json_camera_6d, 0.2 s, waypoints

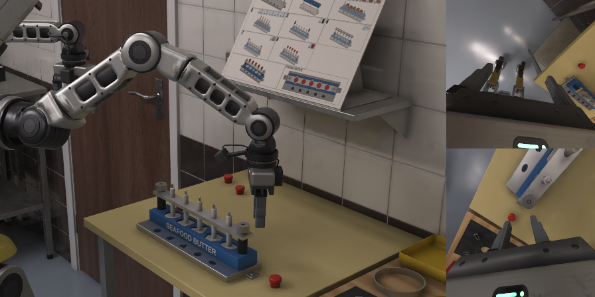R 77 148 1477, -2 95 31, -3 -31 95, 40. L -407 -116 1921, 0 95 32, 91 14 -40, 110. Base. Camera 757, 0 -95 -32
{"right": {"position": [0.077, 0.148, 1.477], "rotation": [-0.999, -0.011, -0.031, -0.026, -0.306, 0.952], "gripper": 0.040}, "left": {"position": [-0.407, -0.116, 1.921], "rotation": [0.424, -0.291, 0.858, 0.906, 0.138, -0.401], "gripper": 0.110}, "base": [0.000, 0.000, 0.000]}

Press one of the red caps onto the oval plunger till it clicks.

{"right": {"position": [0.100, 0.174, 1.462], "rotation": [-0.985, 0.044, -0.168, -0.173, -0.301, 0.938], "gripper": 0.040}, "left": {"position": [-0.407, -0.116, 1.921], "rotation": [0.424, -0.291, 0.858, 0.906, 0.139, -0.401], "gripper": 0.110}, "base": [0.000, 0.000, 0.000]}
